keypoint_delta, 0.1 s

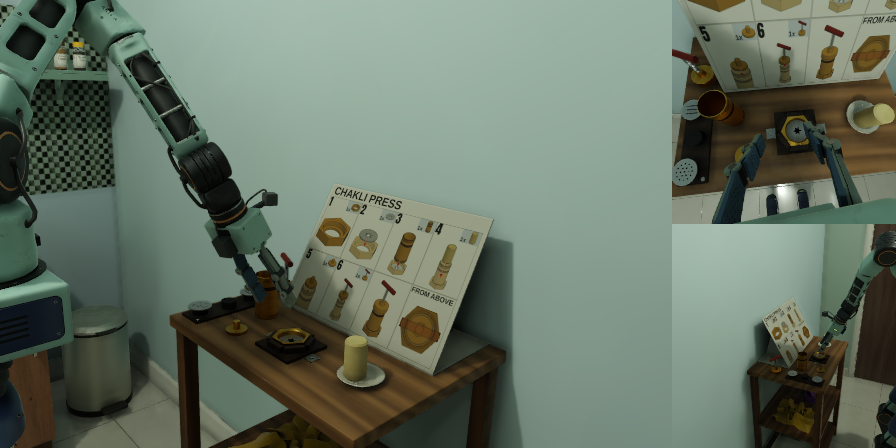R -107 397 979, 37 89 27, 77 -14 -62, 68. Base. Camera 501, 1 25 97, 100 -4 0

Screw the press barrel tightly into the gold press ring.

R500484524480510480494505500 B500500500
